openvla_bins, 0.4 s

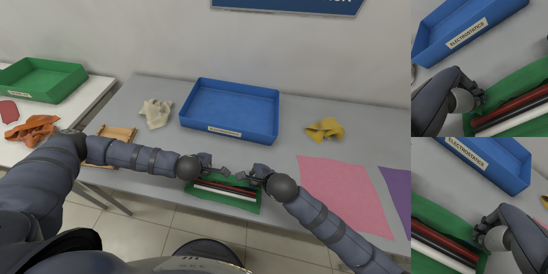R 177 176 642, -14 64 75, 21 -72 65, 0, tips 15 45 124, 22 51 125, 4 46 125, -12 47 122, -28 49 109. L 8 145 665, 10 68 72, -22 72 -65, 0, tips 14 -45 125, 21 -51 126, 4 -47 124, -13 -47 122, -28 -49 109. Base. Head 10 52. Camera 641, 0 -62 -79

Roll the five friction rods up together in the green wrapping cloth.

129 123 131 128 128 128 0 128 128 128 128 128 128 128 128 128 128 128 128 128 128 128 129 124 131 128 128 128 0 128 128 128 128 128 128 128 128 128 128 128 128 128 128 128 128 128 128 128 128
